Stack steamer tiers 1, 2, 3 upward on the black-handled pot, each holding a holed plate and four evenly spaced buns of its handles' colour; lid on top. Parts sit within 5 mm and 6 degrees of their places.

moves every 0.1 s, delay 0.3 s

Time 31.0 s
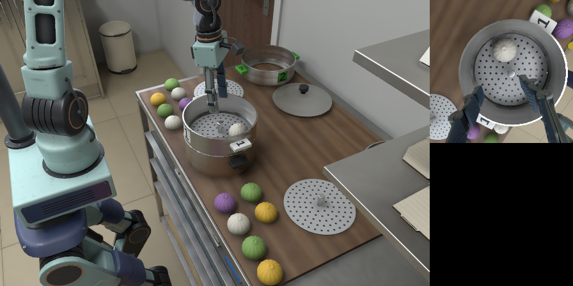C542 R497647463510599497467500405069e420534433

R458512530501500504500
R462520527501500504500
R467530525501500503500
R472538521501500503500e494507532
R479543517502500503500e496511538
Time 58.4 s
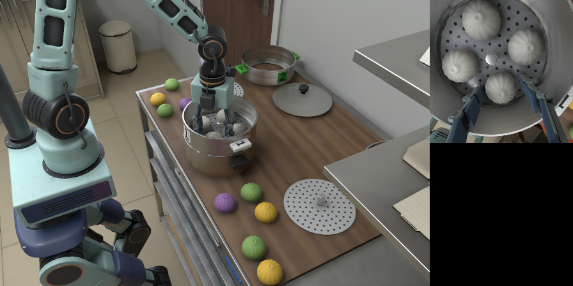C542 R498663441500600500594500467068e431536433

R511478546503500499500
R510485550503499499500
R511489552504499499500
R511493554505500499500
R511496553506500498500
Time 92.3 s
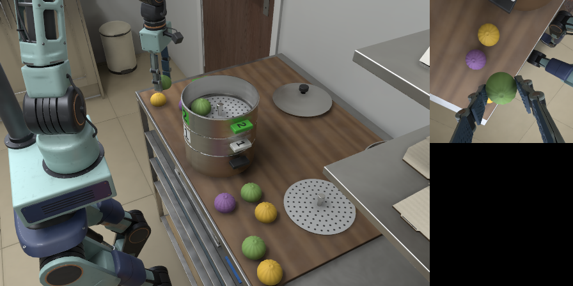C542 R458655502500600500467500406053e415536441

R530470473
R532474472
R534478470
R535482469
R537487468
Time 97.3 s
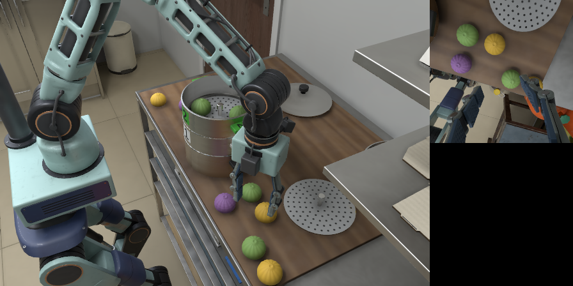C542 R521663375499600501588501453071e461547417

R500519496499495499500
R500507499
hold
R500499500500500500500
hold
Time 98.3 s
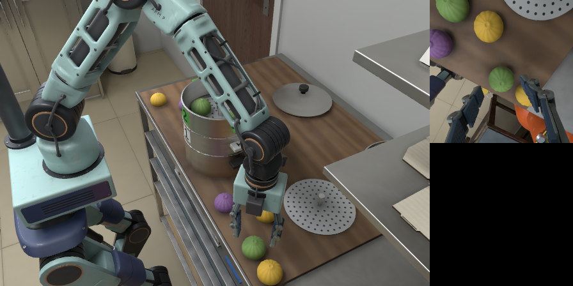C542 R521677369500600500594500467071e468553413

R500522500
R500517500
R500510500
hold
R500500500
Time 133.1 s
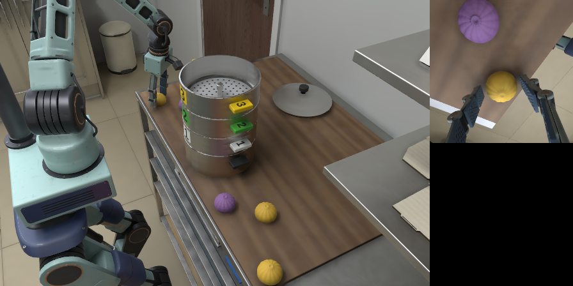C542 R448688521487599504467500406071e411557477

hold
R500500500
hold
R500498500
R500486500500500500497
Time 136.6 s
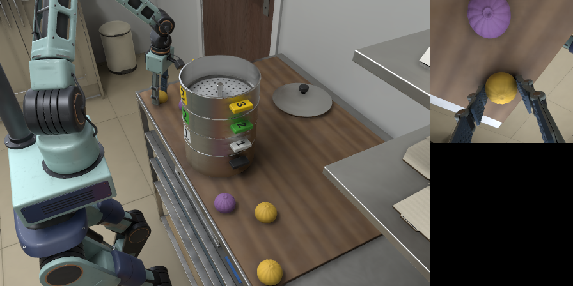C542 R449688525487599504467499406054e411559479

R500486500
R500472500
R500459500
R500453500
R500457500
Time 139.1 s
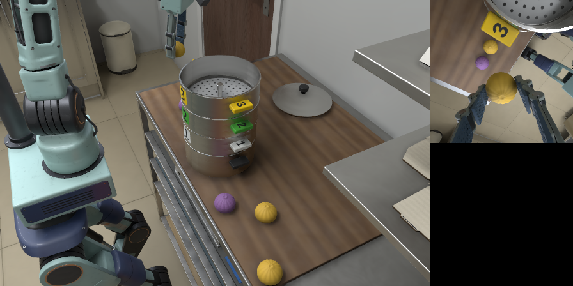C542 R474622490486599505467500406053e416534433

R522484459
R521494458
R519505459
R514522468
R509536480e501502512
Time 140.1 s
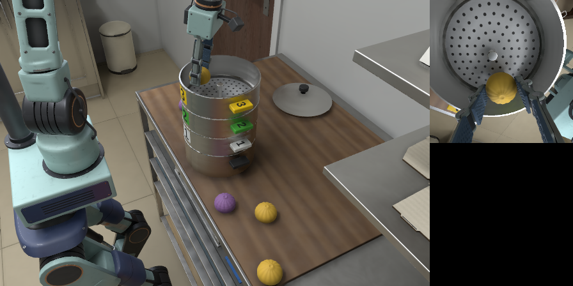C542 R490630458486599505467500406053e420534430

hold
hold
hold
hold
R500500500500500500515
hold
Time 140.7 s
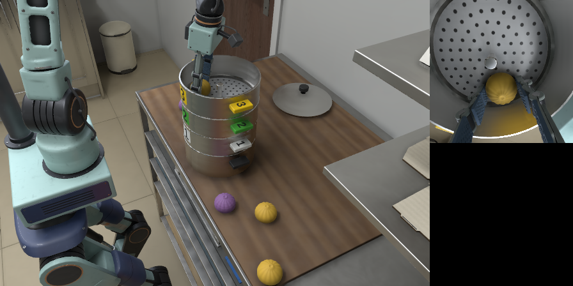C542 R490635458486599504467500406053e421534432

hold
hold
hold
hold
R500493500
R500480500
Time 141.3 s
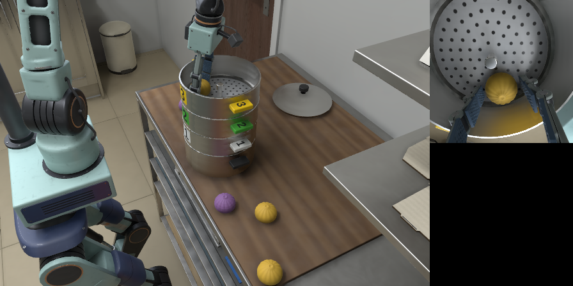C542 R490635458486599504467500406068e421534432

R500466501
R499456501
R494456508
R486463519
R480478532500500499500
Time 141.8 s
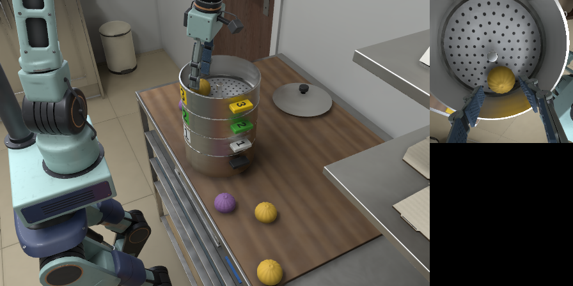C542 R490622458487599505467500406068e419533425

R479495541499500498500
R481510543498500495500
R485521544497500492500
R490528539497500489503
R495536536497500488503
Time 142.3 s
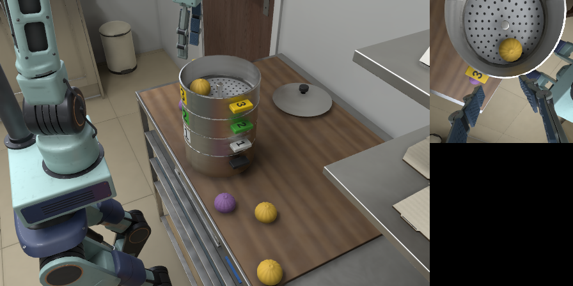C542 R481614475491600503467500406068e417533421

R499541531497500489503e490505534
R504544525497500491500
R507547519499499494500
R510549510
R508550504501500499500
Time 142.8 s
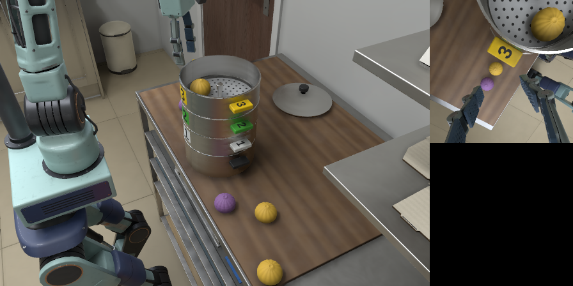C542 R478633493510599495467499406071e413535438

R504551502
R501551500
R501551499
R501544499
R500535499
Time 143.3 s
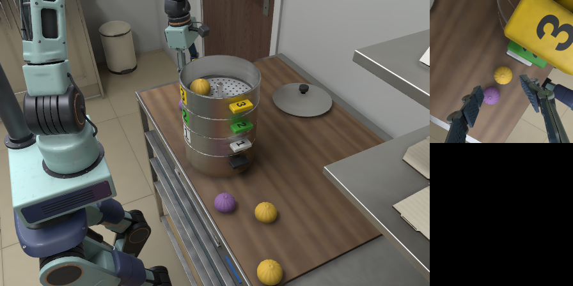C542 R481661496513599495467499406071e415542456

R500523499e503510514
R500509500
hold
hold
hold
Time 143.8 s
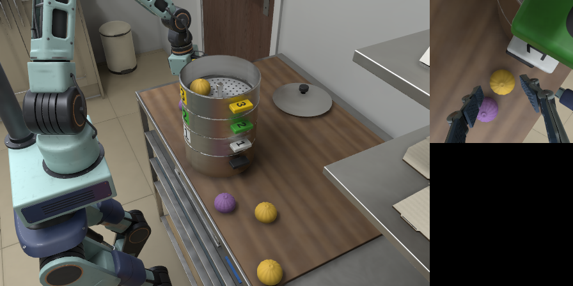C542 R482677496513599495467500406071e417548465

R500506500
R500513500
R500520500
R500523500
R500521499
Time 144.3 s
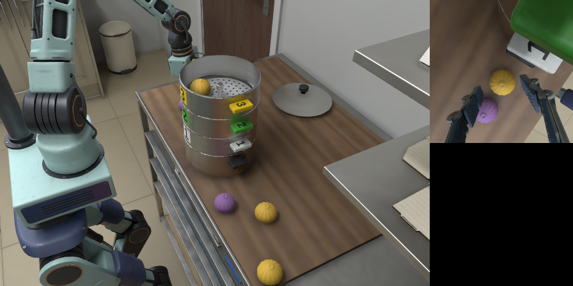C542 R481679496513599495467500406071e418549467

R500515500
R500507500
hold
hold
R500500500500500500482
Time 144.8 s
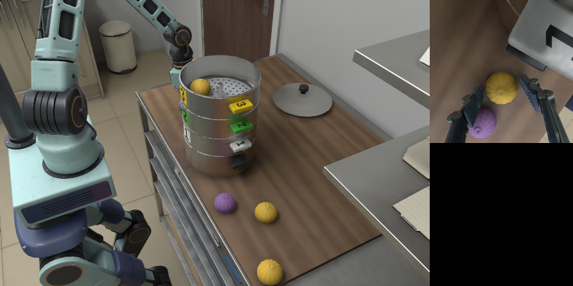C542 R482688496513599495467500406071e421553471

hold
hold
hold
R500498500
R500486501
R500471501
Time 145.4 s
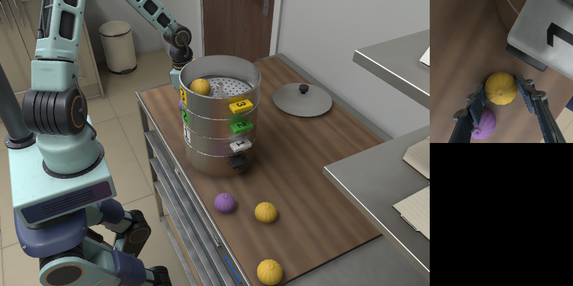C542 R481688496513599495467500406055e421553471

R500458500
R500453499
R500459500
R500468500
R501483500
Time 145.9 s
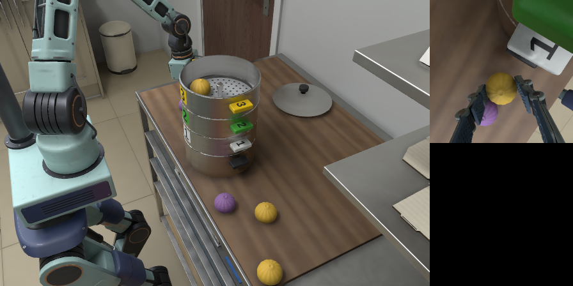C542 R481675496513599496467500406054e416546462

hold
hold
hold
R499486500
R500470500
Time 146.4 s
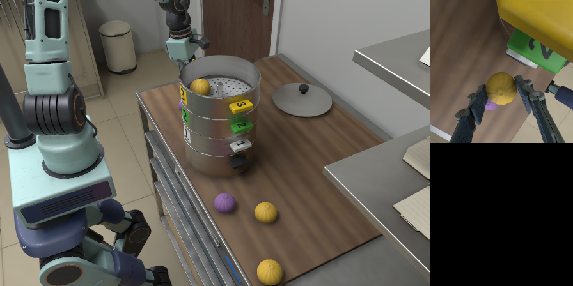C542 R482663496513599496467500406053e415543457

R500457500
R500451500
R500447500
R500447499e498492478
R502448498
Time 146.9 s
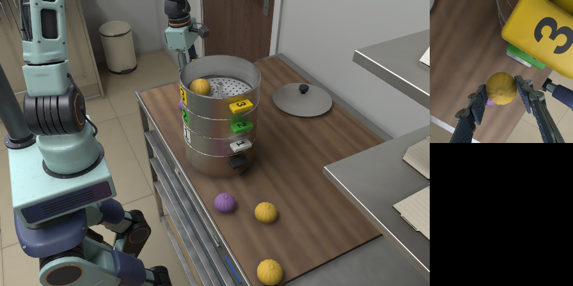C542 R481650496513599496467500406053e413538447

R505449496
R514457485
R522466473
R528478465
R531488460
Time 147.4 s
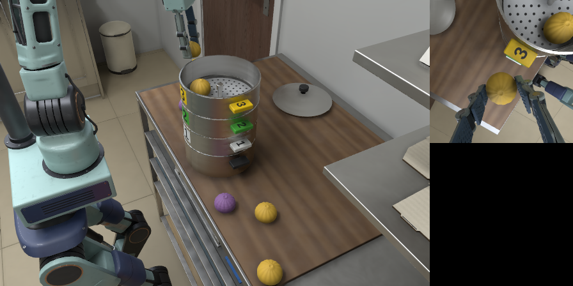C542 R483621495513599496467501405053e414535435

R531498458
R532503456
R530509457
R529514459
R527520460e507503513
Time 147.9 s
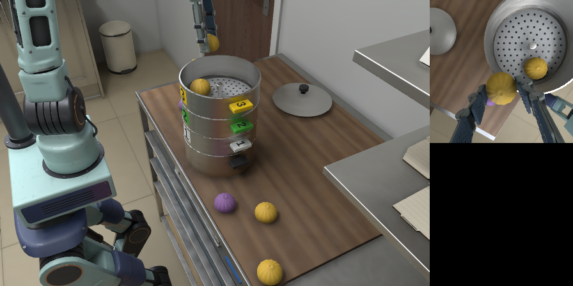C542 R499613474513599496467500405053e418533428

R525525463
R519532471
R513535481
R507530491
R502520498
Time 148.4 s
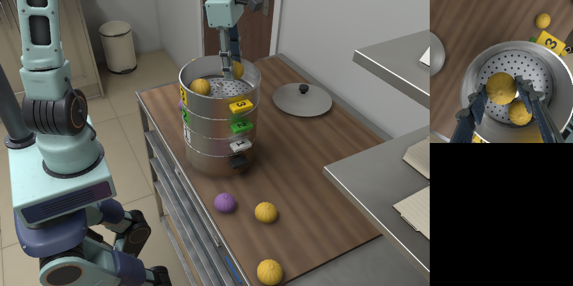C542 R513624453512599496467500406053e422535435

R499509500
hold
hold
hold
R500500500500500500515
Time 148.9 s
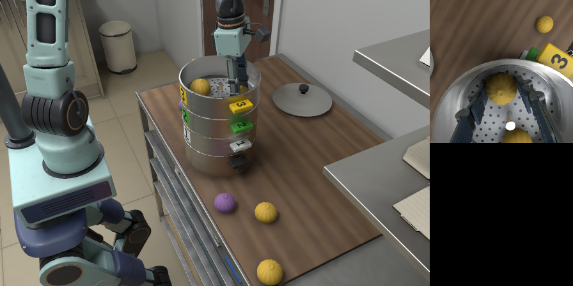C542 R516635449513599496467500406054e425536438

hold
hold
hold
hold
hold
R500493500500499500500
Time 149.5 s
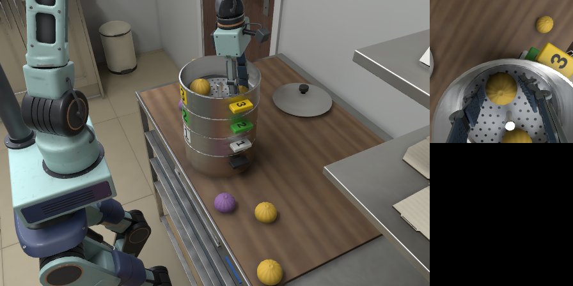C542 R516635449513599496467500406069e425536438

R500480500500498501500
R500465500500495501500
R501456499499490502500
R501456491498487502500
R503463480498486503500
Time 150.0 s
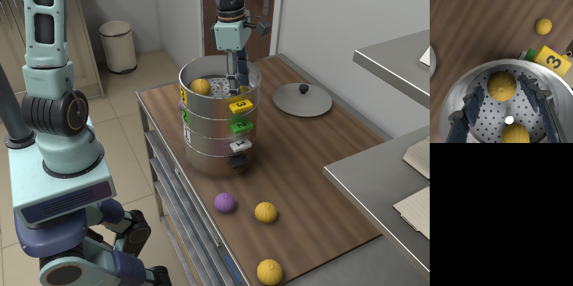C542 R516627449512599496471500404069e424535435

R504477467499486503500
R505491456499485503500
R505503450499484503500
R504511451498483503500
R505515452498482503500
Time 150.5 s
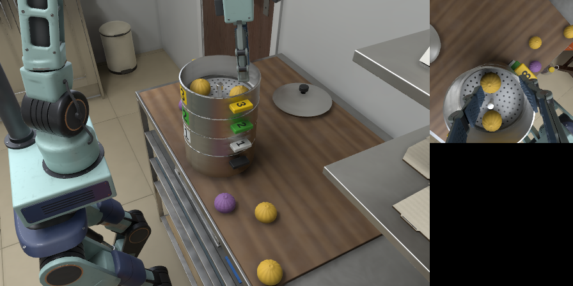C542 R518611435509600497497497400069e424534428

R505518453498482503500e517504508
R505520454497483503500
R505523456497482503500
R505524457498482503500
R506526457498482503500
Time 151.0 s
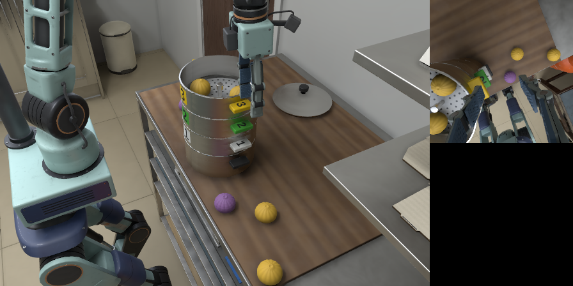C542 R520620407504600496533495406069e432536429

R506527460498482503500
R506529462498482502500
R506531461498482502500
R506532462498483503500
R507534464498483503500
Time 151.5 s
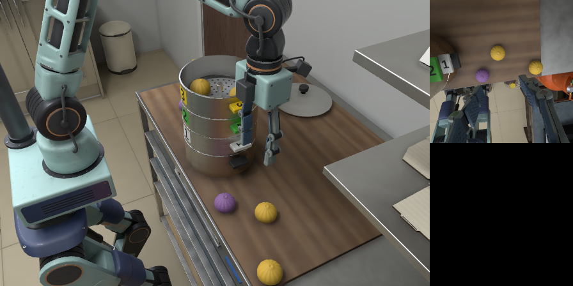C542 R523634387500600495560496420069e447541428

R507536465498483502500e529517490
R507538465498483502500
R507538468498484502500
R507540470498485502500
R507542472498485501500
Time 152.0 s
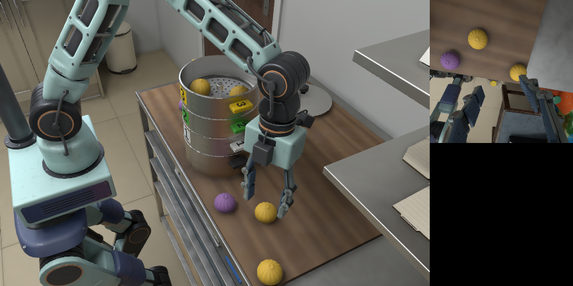C542 R526653367496600491583498444069e464550422

R505540479498488501500
R503533487498491501500
R502522494499495500500
hold
R500501500
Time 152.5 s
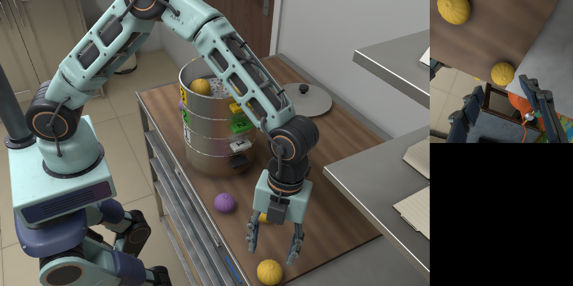C542 R529675354495599487594501466069e476560413

hold
hold
R500505500e503504503
R500512500
R500520500
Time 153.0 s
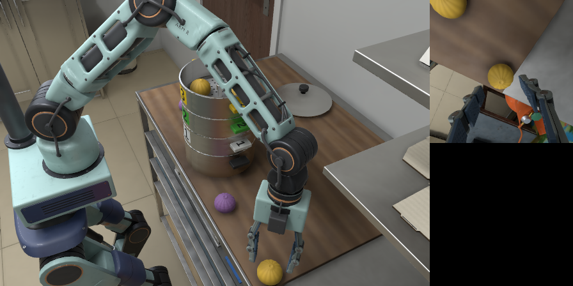C542 R529677353495599487594500467069e477561412

R500524500
R500522500
R499516500
R500507500
R500502500
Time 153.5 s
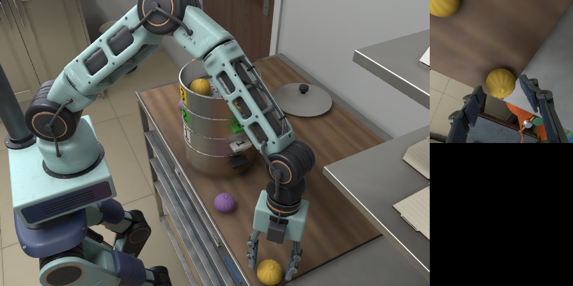C542 R529687353495599487594500466069e481566412

hold
R500500500500500500485
hold
hold
hold
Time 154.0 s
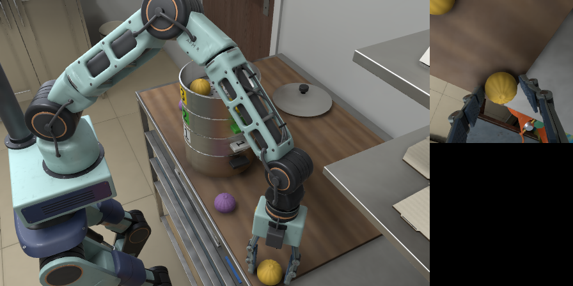C542 R529688353495599487594500466062e482567411

R500498500
R500486500500500500497
R500472500
R500459500500500500490
R500452500e483481507
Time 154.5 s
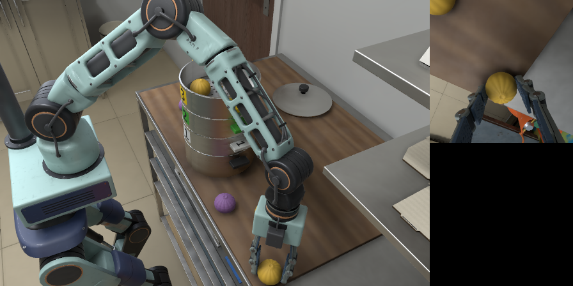C542 R529686353495599487594500466053e481566412

R500457500500500500504e486484507
R500469500
R500484499
R500495500
hold
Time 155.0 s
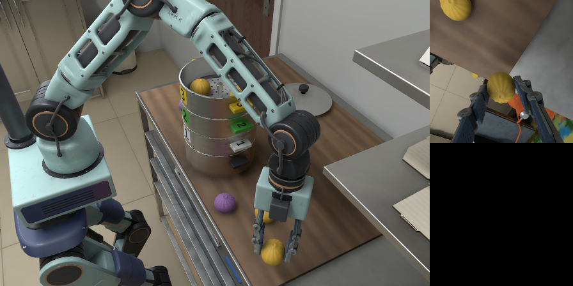C542 R529665353496599487594500467056e473557414

hold
hold
R500501500500500500497
hold
R500500500
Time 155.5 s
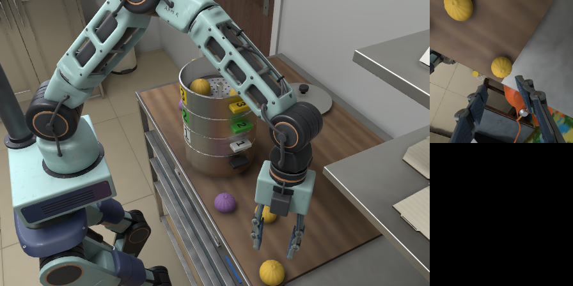C542 R529663353496599487594500467056e473557414

hold
R500500500500500500518
hold
hold
hold
R500502500
